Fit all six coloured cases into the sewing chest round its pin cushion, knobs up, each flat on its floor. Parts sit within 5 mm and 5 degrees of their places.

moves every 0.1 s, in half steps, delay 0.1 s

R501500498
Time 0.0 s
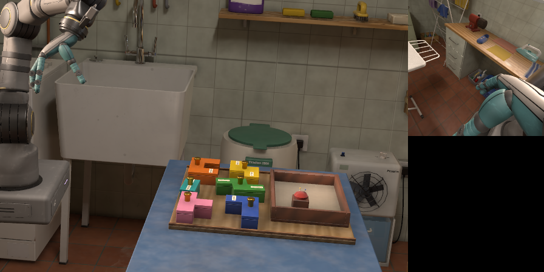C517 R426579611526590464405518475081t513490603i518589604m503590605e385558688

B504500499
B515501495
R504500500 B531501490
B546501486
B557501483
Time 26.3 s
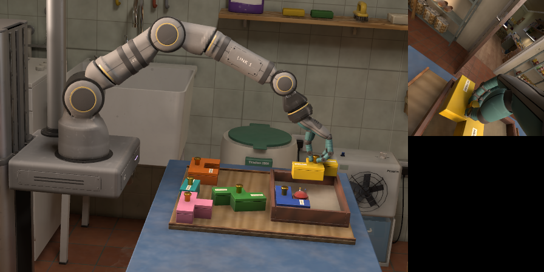C517 R579632667497600504596504472006t512530605i519548602m503549600e481559674

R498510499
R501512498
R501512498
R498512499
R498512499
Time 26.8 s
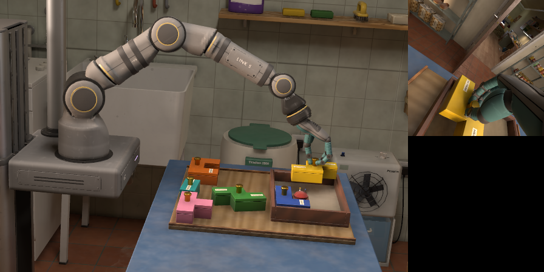C517 R579634667498600504595503469006t512530605i519548602m503549600e481559675

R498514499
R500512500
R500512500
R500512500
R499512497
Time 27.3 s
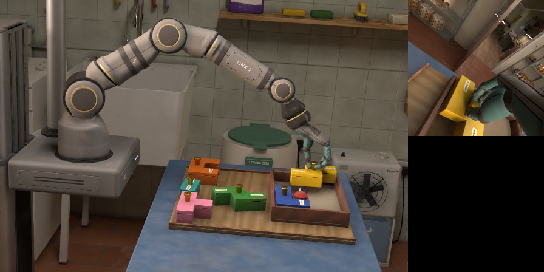C517 R579637667498600504595503469006t512530605i519548602m503549600e482560676

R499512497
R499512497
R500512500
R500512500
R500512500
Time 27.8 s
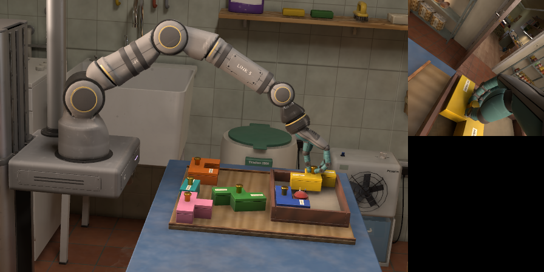C517 R579640667498600504595503469006t512530605i519548602m503549600e482561676

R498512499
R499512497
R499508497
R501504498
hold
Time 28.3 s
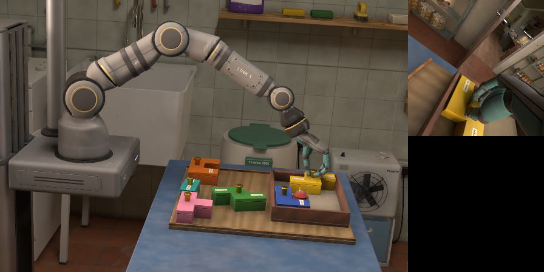C517 R579642667498600504595503469006t512530605i519548602m503549600e483562676

hold
Rt500509497i499495498m500496498
Rt500503499i500498499m500499499
Rt500499500i500501500m500501500
Rt500499500
Rt500498500i500502500m500502500
Rt500497500i500503500m500502500
R498496499t500492500i500508502m500507502
R498486499t500485500i500512503m500512504
R498466499t501484499i499511502
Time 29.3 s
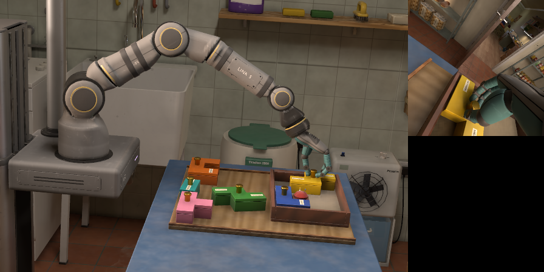C517 R579642667498600504595503469017t512525605i519554603m503554601e483562676

R497450497t501492499i499506501
R487450490500504500500t500499500m500502502
R471460481500510500500t500503500m500500501
R447478467498520499500
R424488453498530499500
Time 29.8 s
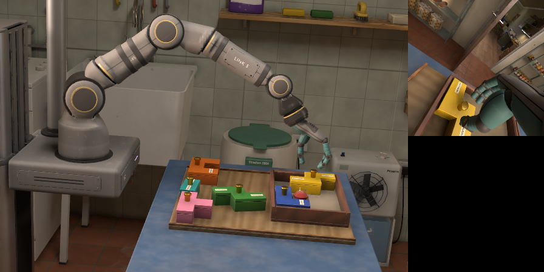C517 R576634665498600504594503466034t513516604i518563605m503562605e480558676

R404496440497536501500
R393498434497540501500
R386500431497542501500
R384502430497542501500
R384508430497544501500
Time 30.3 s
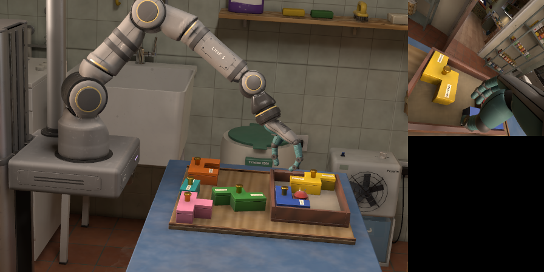C517 R556633654500600502582502443033t513516604i518563605m503562605e468548680

R386514431497542501500
R395522435497540501500
R407524442497536501500
R430522455497528501500
R452516469497518501500
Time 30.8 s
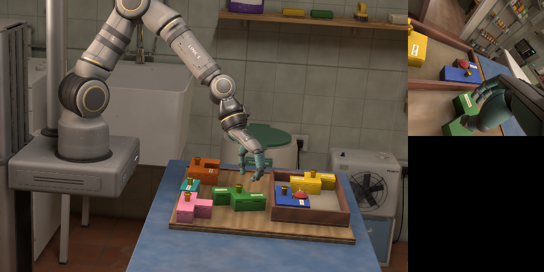C517 R534637641500600501563501423033t513516604i518563605m503562605e459543685

R475510483497510501500
R489504491
hold
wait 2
R502506501
R502512501
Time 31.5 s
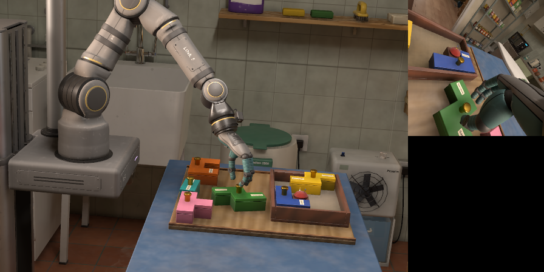C517 R529638638500600500558500419033t513516604i518563605m503562605e458543687

R502520501
R503524499
R501524498
R501520498
R501512498
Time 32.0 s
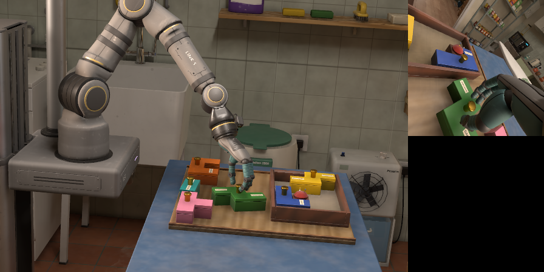C517 R530642638500600500558500419033t513516604i518563605m503562605e460545688

hold
hold
hold
Rt500505500i500496500m500496500
Rt500506501i501496501m500495500
Rt500507501i501492499m500492498
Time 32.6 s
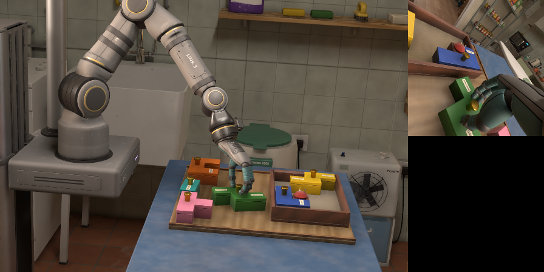C517 R530644638500600500558500419030t513518604i518561605m503560605e462546689

Rt500507500i500492498m500492497
Rt501509499i500492498m500493497
Rt501509499i499492498m501493497
Rt501509499i499493497m501493496
Rt501509498i499493497m501493496
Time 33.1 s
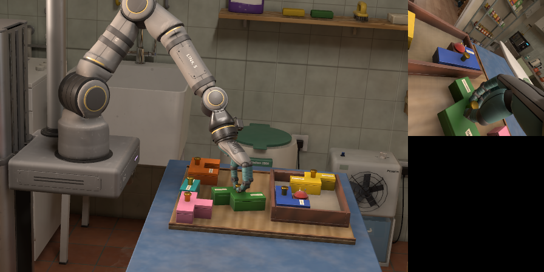C517 R530644638500600500558500419009t514529604i518550603m504550602e462546689

Rt500510498i500493497m500493496
Rt500512497i500493497m500493496
Rt499512496i500493497
Rt498513496
hold
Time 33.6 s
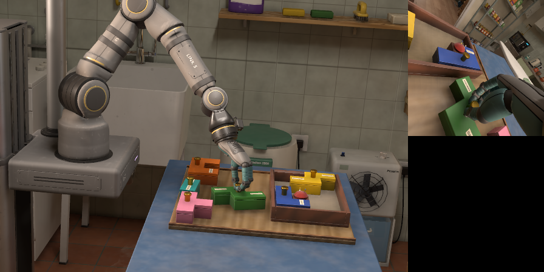C517 R530644638500600500558500419006t514530605i519548602m504548600e462546689

hold
R500490500
R500478500
R500454500
R501436498
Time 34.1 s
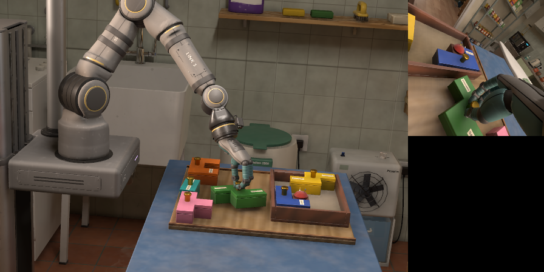C517 R530642638500600500558500419006t513530605i519547602m504548600e461545689

R510422498500502500500
R521420496502504501500
R547432496502510501500
R575450497502516501500
R605472498502522501500
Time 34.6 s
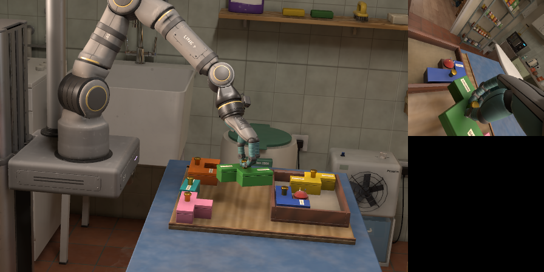C517 R534627638500600501556501417006t512530605i519547602m504548600e454540685

R626488499503524499500
R638498497504526500500
R640502498505528498500
R633504497505528498500
R624508498503526497500
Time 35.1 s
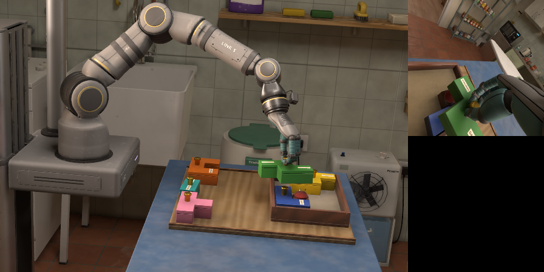C517 R560625637500600503539503408006t512530605i519547601m504548600e474554685

R600520499503520499500
R576532499503514499500
R544536499
R522530498
hold
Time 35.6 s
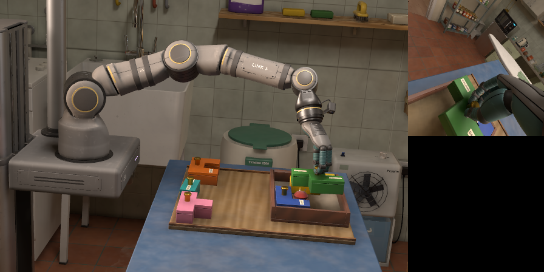C517 R577630637500600505528505404006t512530605i519547601m504548600e490576676

R502506501
R500500500
hold
hold
R500498500500502500500
R500500500499504502500
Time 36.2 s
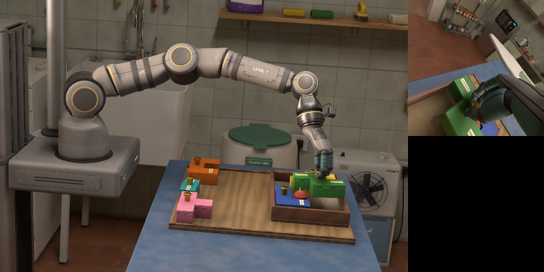C517 R578632637501600505528505404006t512529605i519547601m504548600e491577676

R501502498498508504500
R501504498498508504500
R499506497498506504500
R499508497
R499510497
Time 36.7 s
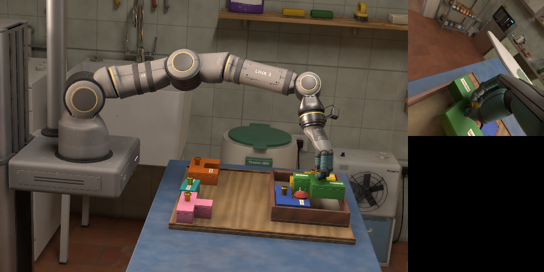C517 R578633637499600504524504403006t512529605i519547601m504548600e492581674

R501512498
R500512500
R500512500
R498512499
R498512499
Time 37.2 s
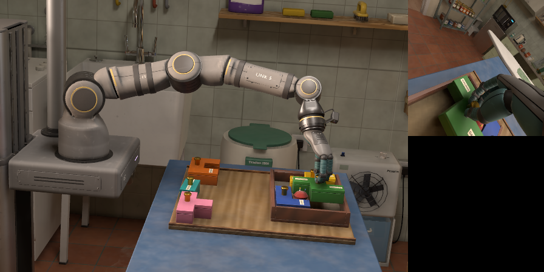C517 R578635637498600504524504403006t512529605i519547601m504548600e492582674

R498512499
R500512500
R501512498
R501512498
R499512497
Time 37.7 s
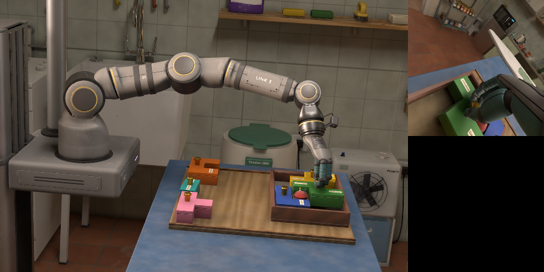C517 R578638637498600504524504403006t512529605i519547601m504548600e493583674

R498512499
R498512499
R500512500
R501512498
R501512498
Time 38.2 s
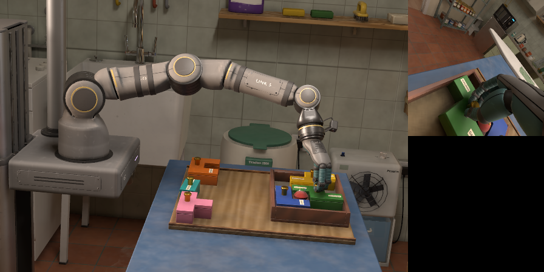C517 R578641637498600504524504403006t512529605i519547601m504548600e493584675

R499510497
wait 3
Rt500510497i499496498m500495497
Rt500503499i500499499m500498499
Rt500499500i500501500m500501500
Rt500498500i500501500
Rt500498500i500502500m500502500
R500500500t500497500i500502500m500502500
